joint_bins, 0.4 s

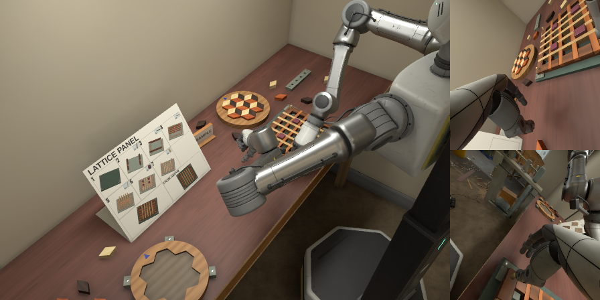R joints 94 15 -124 112 -6 -16 86, 342 168 865, 6 7 -100, -26 96 5, 34, tips 15 26 134, 26 75 135, 7 77 136, -11 44 71. L joints 21 82 -65 133 1 -46 53, 485 336 887, 24 25 -94, -82 58 -5, 21, tips 14 -25 134, 17 -77 136, 7 -47 80, -11 -43 71. Torso joints 772. Base. Camera -310 999 1966, 57 -41 -71, -60 -80 -2

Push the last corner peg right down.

128 130 127 130 129 126 128 83 128 128 128 128 128 128 128 128 128 128 128 128 128 128 128 128 128 128 128 51 128 128 128 128 128 128 128 128 128 128 128 128 128 128 128 128
